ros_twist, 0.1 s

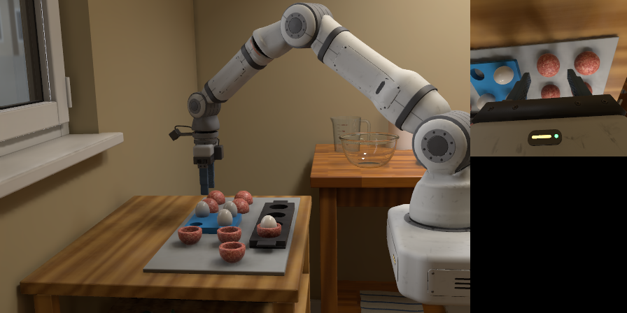R 626 -308 79, 1 0 -100, 2 -100 0, 68. Base. Camera 267 1190 440, 18 -97 -18, -98 -18 -4

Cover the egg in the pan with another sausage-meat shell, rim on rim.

twist: {linear: {x: 0.001, y: -0.004, z: -0.017}, angular: {x: 0.00, y: 0.00, z: 0.00}}
gripper: {position: 0.068}
cmd_vel: {linear: {x: 0.000, y: 0.000}, angular: {z: 0.00}}
